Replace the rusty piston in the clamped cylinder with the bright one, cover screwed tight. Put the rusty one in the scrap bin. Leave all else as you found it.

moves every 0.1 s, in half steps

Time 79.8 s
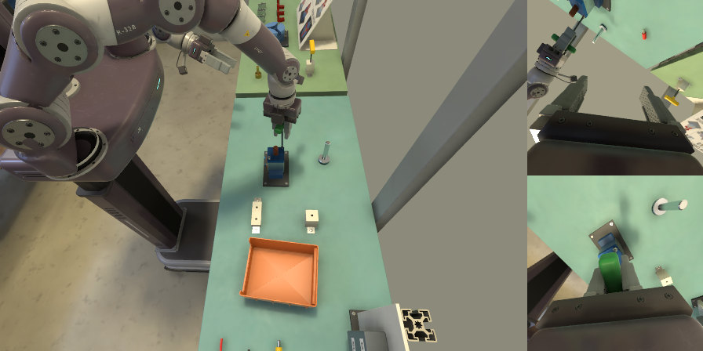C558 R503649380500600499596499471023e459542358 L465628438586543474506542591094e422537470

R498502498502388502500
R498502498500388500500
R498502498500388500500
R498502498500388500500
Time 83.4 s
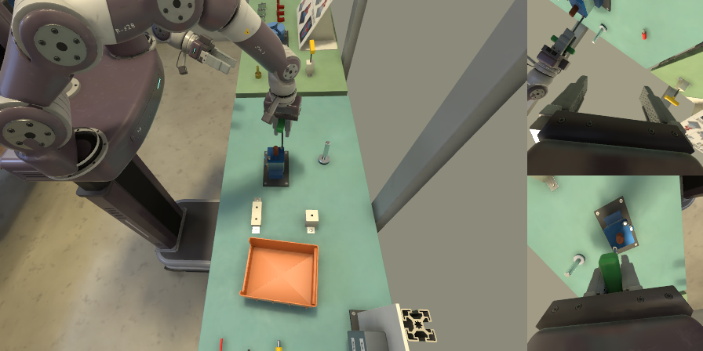C558 R503648380500600500407500537023e459541358 L465628438586543474506542591094e421537470

R498498498500610500500
R498498496500610500500
R498498496500610500500
R498498498500610498500
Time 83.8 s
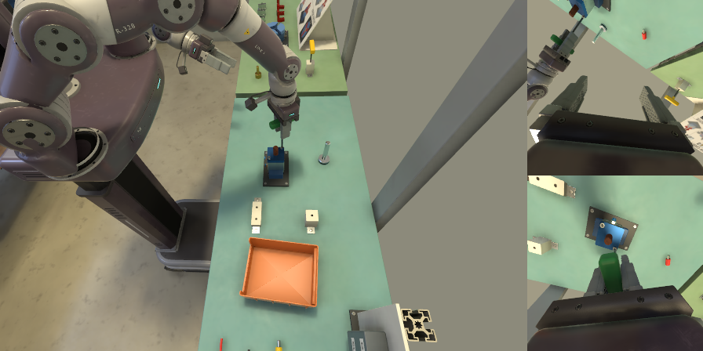C558 R503648380499600500464500593023e459541358 L465628438586543474506542591094e421537470

R498498498500610498500
R498498498500610500500
R498498496500610500500
R498498496500610498500
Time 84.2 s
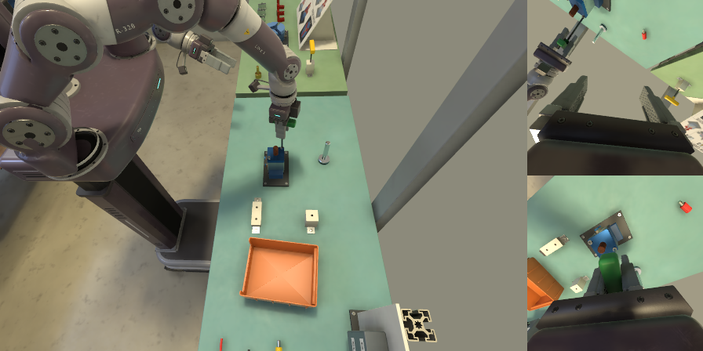C558 R503648380500600500544501590023e459541358 L465628438586543474506542591094e421537470

R498498498500610498500
R498498498500610500500
R498498498500610500500
R498498498500610498500
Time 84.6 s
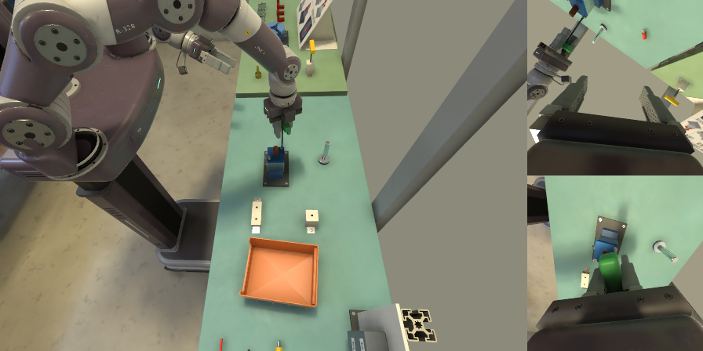C558 R503648380499600500596501529023e459541357 L465628438586543474506542591094e421537470

R496498498500610498500
R496498498500610498500
R498498498500602498500
R498504498500564500500
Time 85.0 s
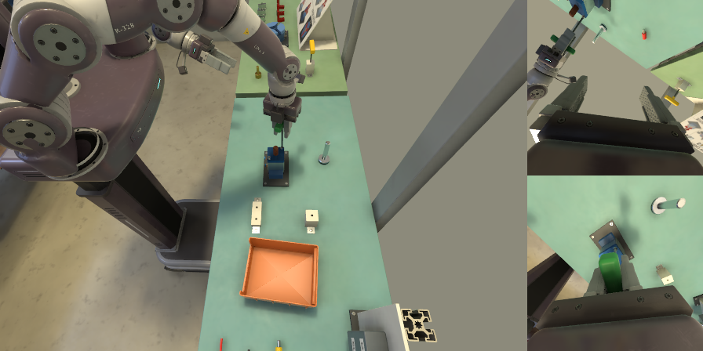C558 R503648380500600499587500452023e459541358 L465628438586543474506542591094e421537470

R498508498500524500500
R498508498
Re506494501
hold
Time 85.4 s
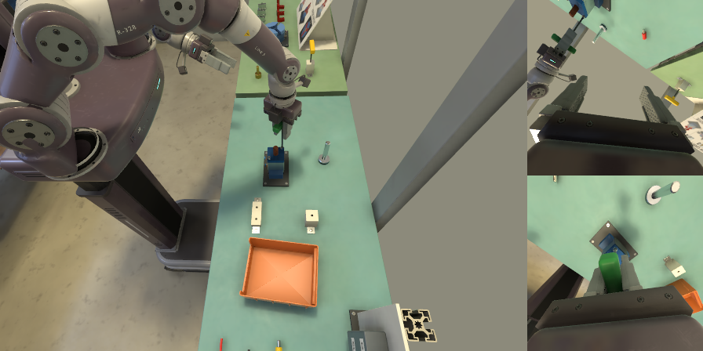C558 R503649380500600499582500442023e460542358 L465628438586543474506542591094e422537470

R498502498
R498502498502492500500
R498502498502454500500
R498502498502412500500
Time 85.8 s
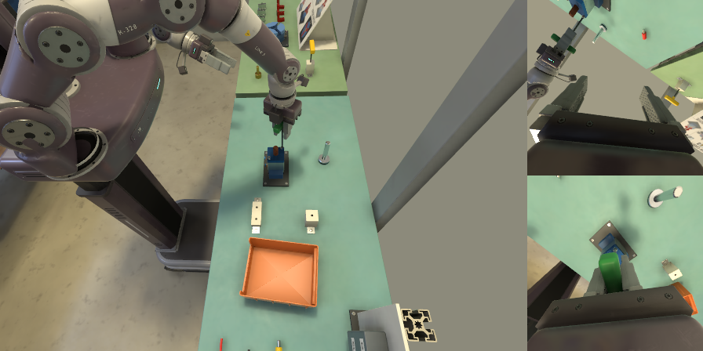C558 R503649380500600500585500447023e460541358 L465628438586543474506542591094e422537470

R498502498500392500500
R498502498500388500500
R498502498500388502500
R498502498500388502500
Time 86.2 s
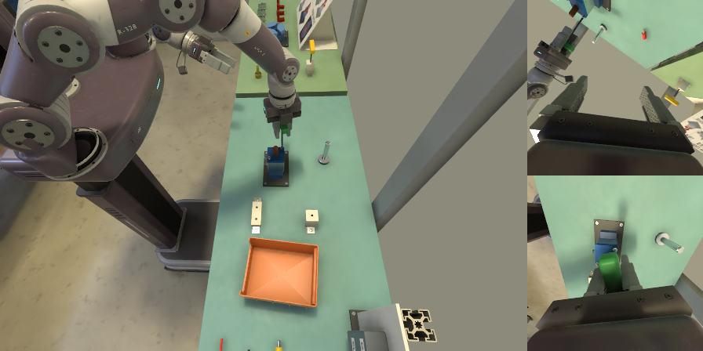C558 R503649380500600499595500532023e460541358 L465628438586543474506542591094e422537470

R498502498502388502500
R498502498502388500500
R498502500500388500500
R498502500500388500500
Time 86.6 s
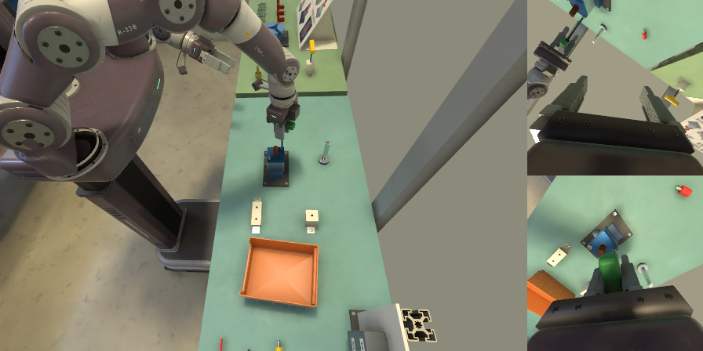C558 R503649380500600499542500591023e460542358 L465628438586543474506542591094e422537470

R498502500500386502500
R498502500502388502500
R498502500502388500500
R498502498502388500500
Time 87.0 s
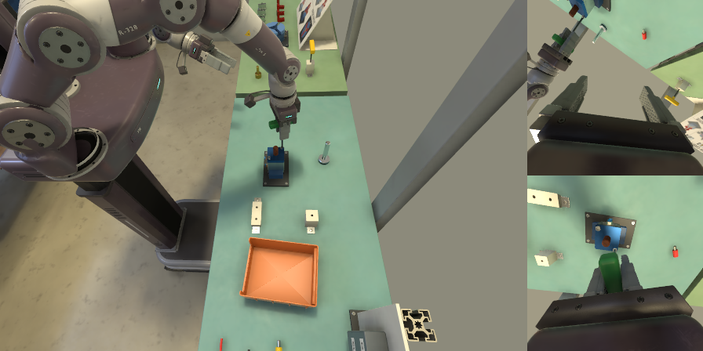C558 R503649380500600499471500596023e460542358 L465628438586543474506542591094e422537470

R498502500500388500500
R498502500500388500500
R498502500502386500500
R498502498502386502500
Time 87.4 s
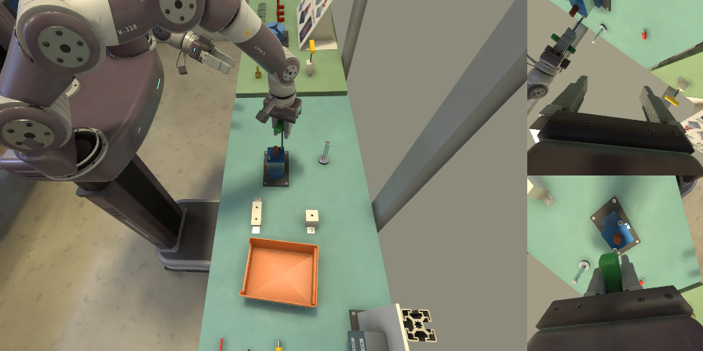C558 R503649380500600499406500535023e460542358 L465628438586543474506542591094e422537470

R498502498502388500500
R498502500502388500500
R498502500500388500500
R498502500500388500500
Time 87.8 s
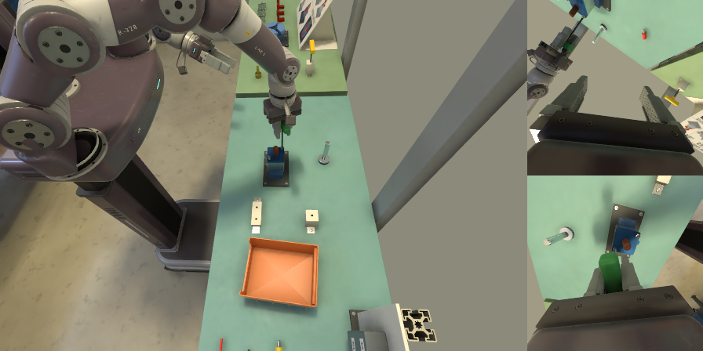C558 R503649380500600499411499455023e460542358 L465628438586543474506542591094e422537470

R498502498502388500500
R498502498502388500500
R498502498502388500500
R498500498502394500500
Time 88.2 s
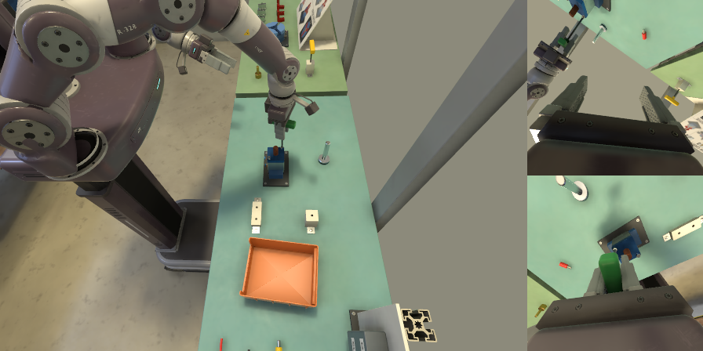C558 R503648380500600499472499404023e460541358 L465628438586543474506542591094e422537470

R498496498502432500500
R498490500500482500500
R498490500500540500500
R498492500502586500500
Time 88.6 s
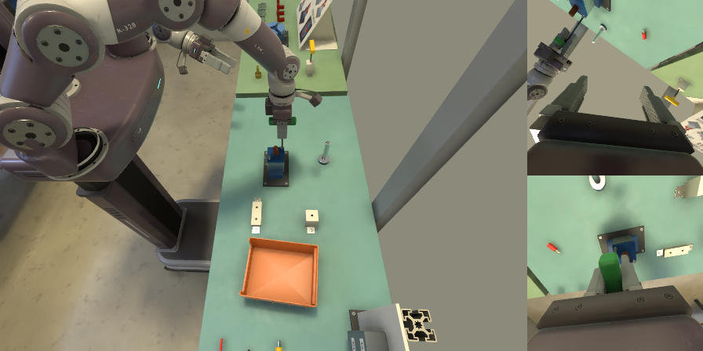C558 R503647380500600499488499401023e459541358 L465628438586543474506542591094e421537470

R498496498502606500500
R498498496500610500500
R498500498500610500500
R498500498500610500500
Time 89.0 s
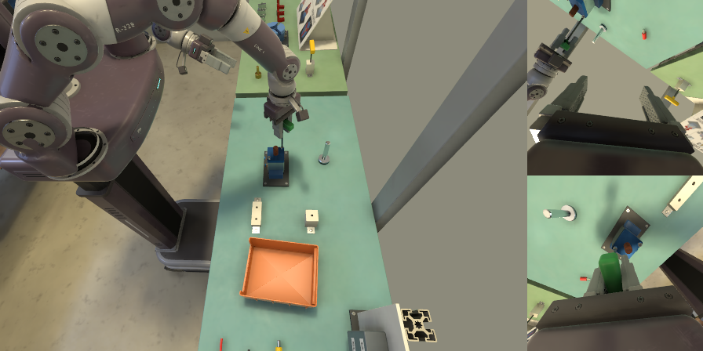C558 R503647380500600500420500440023e459540358 L465628438586543474506542591094e422537470

R498498498500610500500
R498498498500610500500
R498498498500610500500
R498498498500610500500
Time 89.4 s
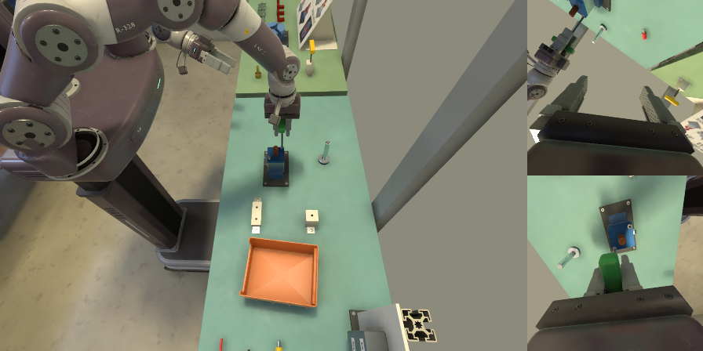C558 R503647380500600500402500518023e459541358 L465628438586543474506542591094e421537470

R498498498500610500500
R500498498500610500500
R500498498500610500500
R498498498500610500500
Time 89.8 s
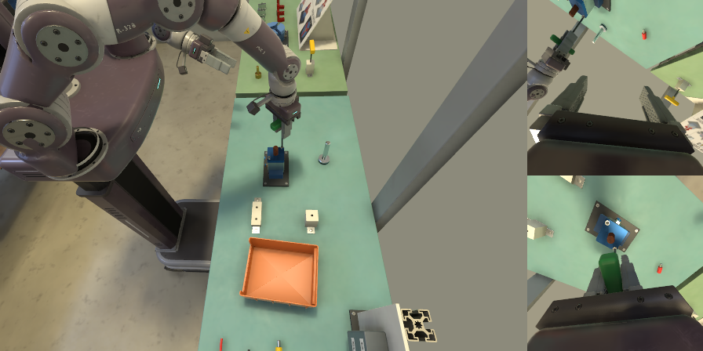C558 R503647380500600500438500578023e459541358 L465628438586543474506542591094e421537470

R498498498500610500500
R498496498500610500500
R498496496500610498500
R498498496500610498500
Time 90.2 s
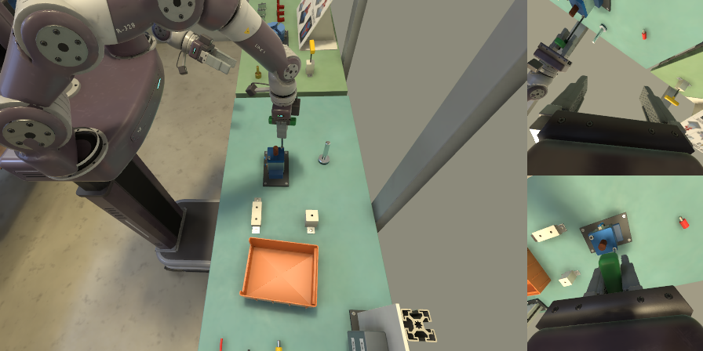C558 R503647380500600500525500597023e459541358 L465628438586543474506542591094e421537470

R498500498500610500500
R498498498500610500500
R498498498500610500500
R498498498500610498500
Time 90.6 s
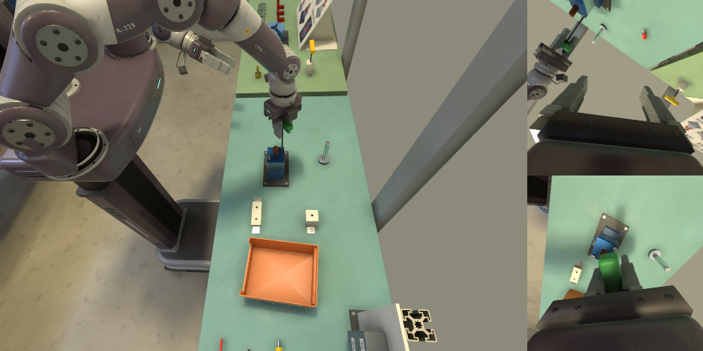C558 R503647380500600500588500548023e459541358 L465628438586543474506542591094e422537470

R498498496500610498500
R496498498500610498500
R496498498500610500500
R498498498500602500500
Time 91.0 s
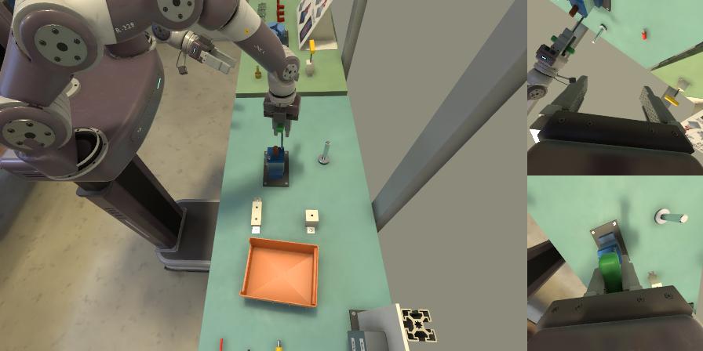C558 R503647380500600500595500468023e459541358 L465628438586543474506542591094e421537470

R498504498500564500500
R498510498
R498508498500504500500
hold
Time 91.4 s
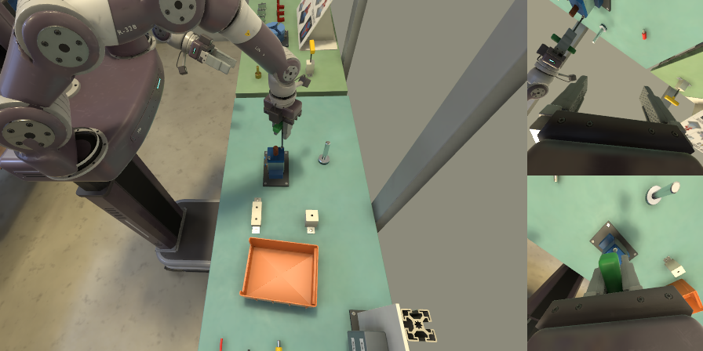C558 R503648380500600499582500442023e460542358 L465628438586543474506542591094e422537470

hold
hold
R498502498502452500500
R498502498502408500500
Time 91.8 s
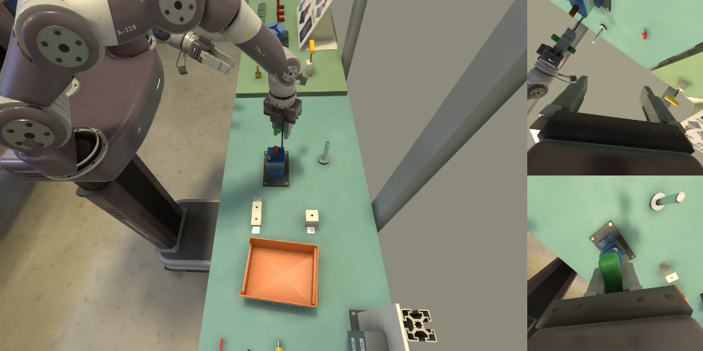C558 R503648380500600500593500462023e460542358 L465628438586543474506542591094e422537470

R498502498502390500500
R498502498500388500500
R498502498500388500500
R498502498500388500500
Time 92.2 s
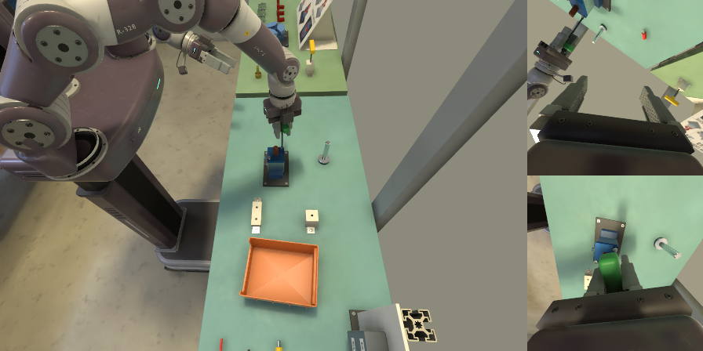C558 R503648380500600499591500541023e460542358 L465628438586543474506542591094e422537470

R498502498502388502500
R498502500502388502500
R498502500500388500500
R498502500500386500500
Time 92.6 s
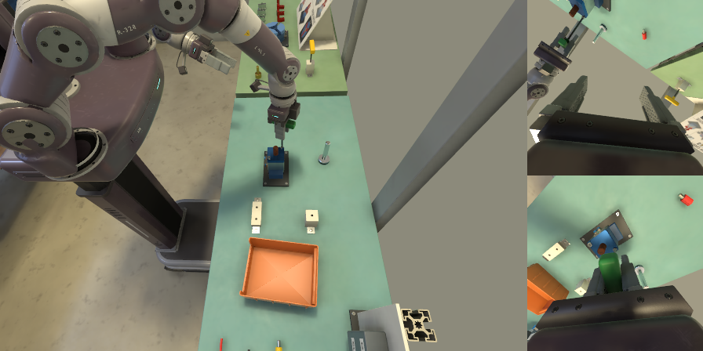C558 R503648380500600499532501595023e460542358 L465628438586543474506542591094e422537470

R498502500502386500500
R498502500502388500500
R498502500502388500500
R498502500500388502500
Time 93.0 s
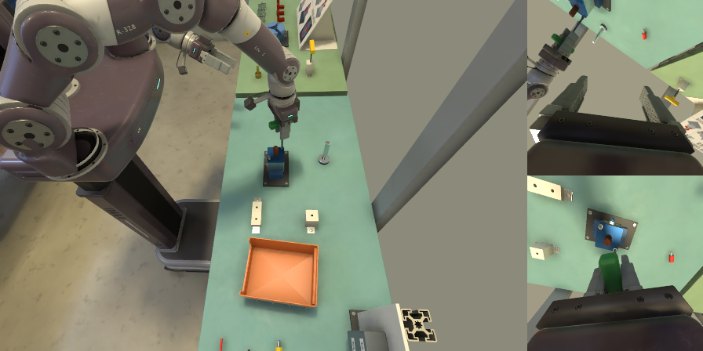C558 R503648380500600500452500588023e460542358 L465628438586543474506542591094e422537470

R498502500500388502500
R498502500502388500500
R496502498502388500500
R496502500502388500500
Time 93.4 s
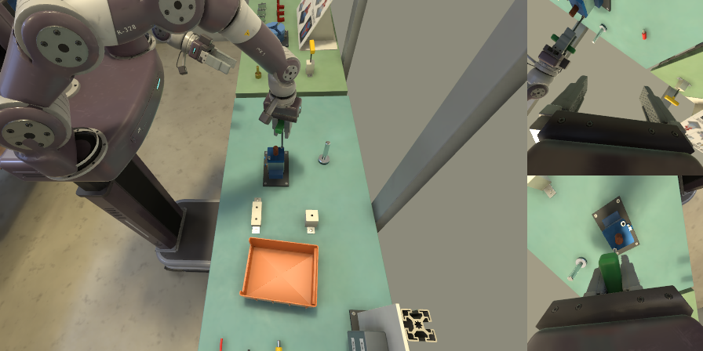C558 R503648380500600499403500525023e460542358 L465628438586543474506542591094e422537470

R498502500502386500500
R498502500502386500500
R498502500502388500500
R498502500502388500500
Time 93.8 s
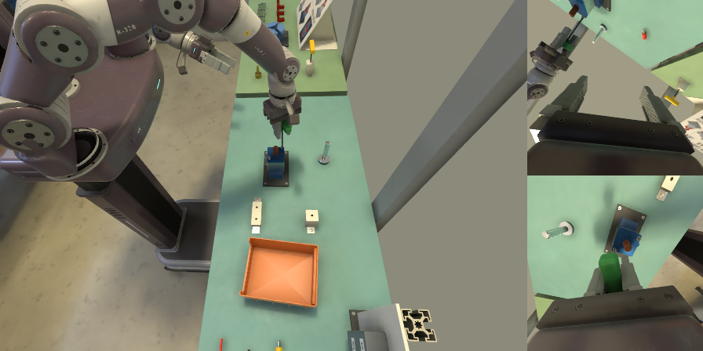C558 R503648380500600499416500446023e459542358 L465628438586543474506542591094e422537470

R498502500502388500500
R496502500502388500500
R496502498502388500500
R498500498502394502500
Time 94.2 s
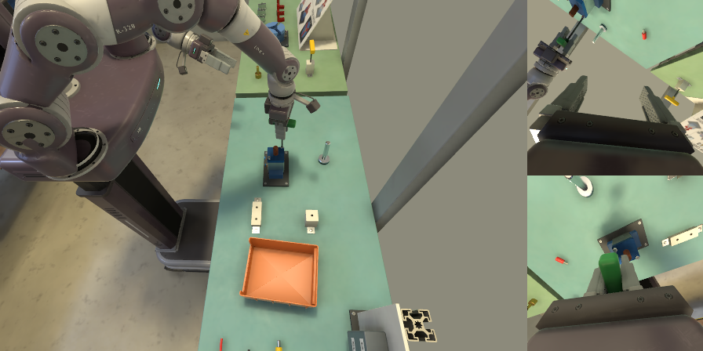C558 R503648380500600500482500402023e459541358 L465628438586543474506542591094e422537470

R498492498500432502500
R498482498
R496470498
R496468498
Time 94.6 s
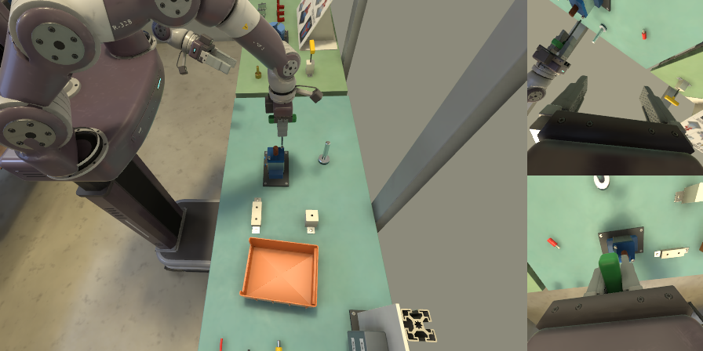C558 R503644380500600500501500400023e459539357 L465628438586543474506542591094e421537470

R498478498
hold
hold
hold
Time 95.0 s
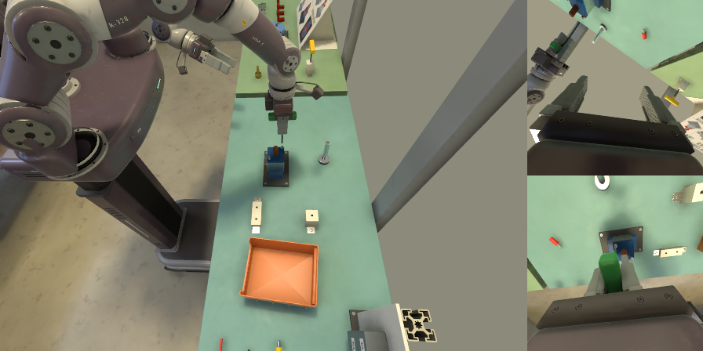C558 R503643380500600500501500400023e458538357 L465628438586543474506542591094e422537470

hold
L498508502504502504500
L501530514513504513500
Re504494502 L507558531525508526500e515498490
